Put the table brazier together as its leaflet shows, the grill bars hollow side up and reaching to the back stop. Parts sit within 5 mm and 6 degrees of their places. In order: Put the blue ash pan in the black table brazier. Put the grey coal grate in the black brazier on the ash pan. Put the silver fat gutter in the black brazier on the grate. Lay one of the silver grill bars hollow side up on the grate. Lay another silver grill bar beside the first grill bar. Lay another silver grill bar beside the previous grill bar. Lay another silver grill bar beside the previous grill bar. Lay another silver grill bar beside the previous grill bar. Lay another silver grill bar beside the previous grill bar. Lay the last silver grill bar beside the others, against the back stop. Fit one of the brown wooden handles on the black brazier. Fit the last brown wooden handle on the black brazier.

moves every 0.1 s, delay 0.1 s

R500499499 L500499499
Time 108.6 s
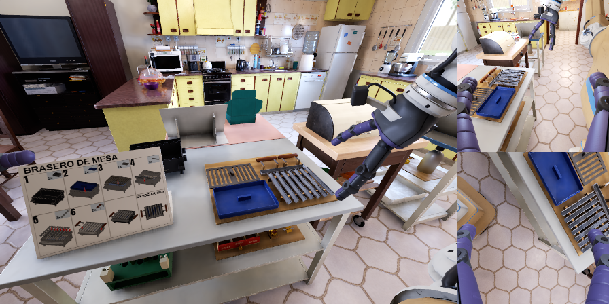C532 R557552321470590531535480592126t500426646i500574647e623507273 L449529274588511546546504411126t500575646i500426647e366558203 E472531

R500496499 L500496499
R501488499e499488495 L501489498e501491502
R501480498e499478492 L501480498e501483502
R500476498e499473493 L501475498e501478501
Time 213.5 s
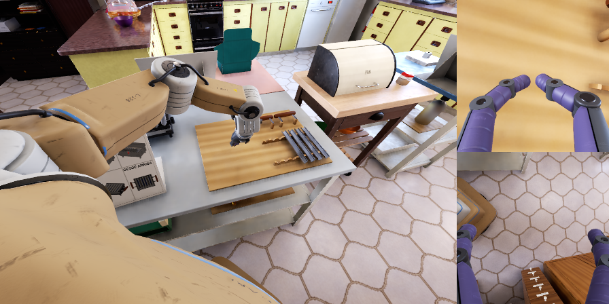C549 R611545224514590541597480512126t500426646i500574647e594498142 L513636383497586551588478543005t500511646i500490647e469548338 E534549

B542468456
B539471459
B535475464
B528479471
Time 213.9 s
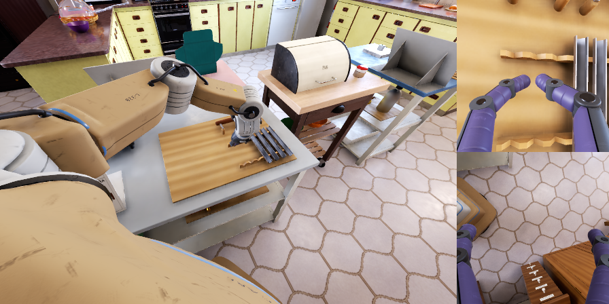C549 R610545224514590541597480512126t500426646i500574647e592498142 L513636383497586551588478543005t500511646i500490647e465548337 E534549

B519486480
B510493489
hold
hold
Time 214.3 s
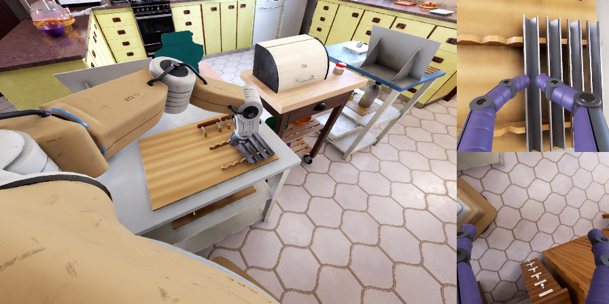C549 R610545224514590541597480512126t500426646i500574647e592498141 L512636383497586551588478543005t500511646i500490647e467548338 E534549

hold
hold
hold
hold
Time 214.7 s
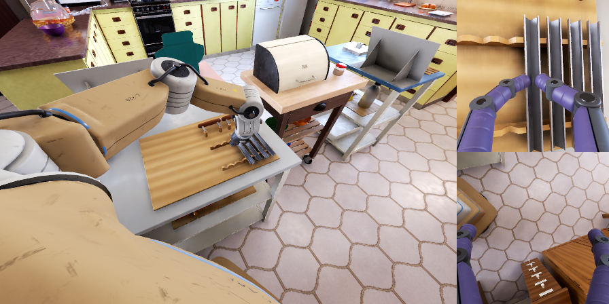C549 R611545224514590541597480512126t500426646i500574647e594498141 L513636383497586551588478543005t500511646i500490647e469548338 E534549

hold
L498503498
L498508497
L498514496
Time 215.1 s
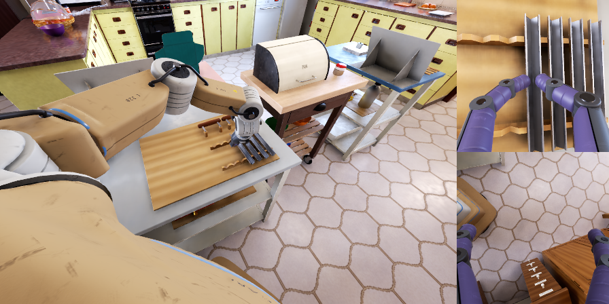C549 R611545224514590541597480512126t500426646i500574647e594498141 L513637383497586551588478543005t500511646i500490647e469549338 E534549

L498515496
L498514497
L498510499
L498505499
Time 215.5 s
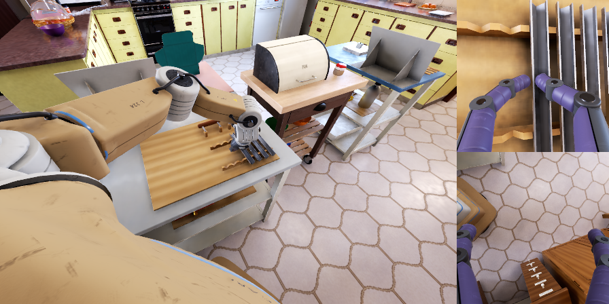C549 R611545224514590541597480512126t500426646i500574647e594498141 L513643382497586551588478543005t500511646i500490647e470552337 E534549

Lt500501500
hold
Lt500501500i500505500
hold
L499500499i500506500
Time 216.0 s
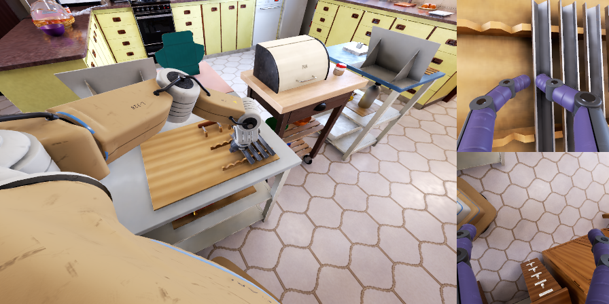C549 R611545224514590541597480512126t500426646i500574647e594498142 L512644382497586551588478543002t500511646i500491647e470553337 E534549

Lt500494498i500508496
Lt500484492i500522486
Lt500475485i500533475
Lt500476486i500531477
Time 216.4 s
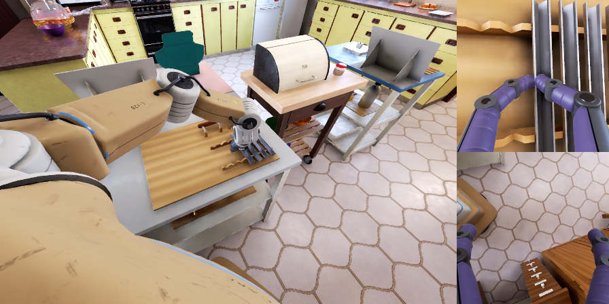C549 R611545224514590541597480512126t500426646i500574647e594498142 L512644382497586551588478543000t500509645i500496645e470553337 E534549

Lt500476486i500531478
Lt500481490i500524485
Lt500487494i500516491
L499499500t500489495i500513493
hold
L499498500
L499491500
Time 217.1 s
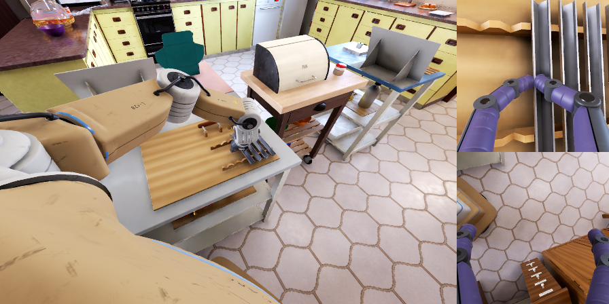C549 R611545224514590541597480512126t500426646i500574647e594498142 L512644382497586551588478543000t500509645i500495645e470553337 E534549

L498483500
L493472502t500488494i500517491
L487466506500501500500t500489495i500515493
L474467513500502500500t500486493i500518490
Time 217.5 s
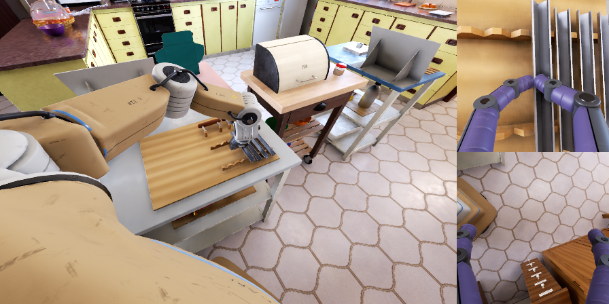C549 R610545224514590541597480512126t500426646i500574647e593498141 L512638382497586551588477543000t500509645i500495645e468550338 E534549

L462473520500503500500t500484491i500522487
L454479524500503500500t500481490i500526484
L451482526500503500500t500479488i500529481
L451484525501503500500t500477486i500532478
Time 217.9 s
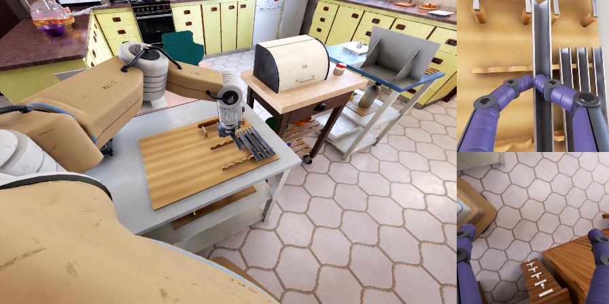C549 R610545224514590541597480512126t500426646i500574647e594498141 L498627389499586551589477539000t500508644i500495645e452542343 E534549

L451484525501503500500t500476485i500534476
L450485525501503500500
L450485526501503500500
L450487526501504500500
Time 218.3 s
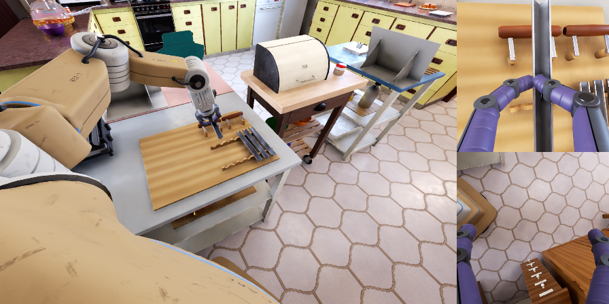C549 R611545224514590541597480512126t500426646i500574647e594498141 L479621400501585552591477535000t500507644i500495645e433538343 E534549

L452488526501504500500
L450489526501503501500e475495492
L451489525501503500500
L451489526502503500500
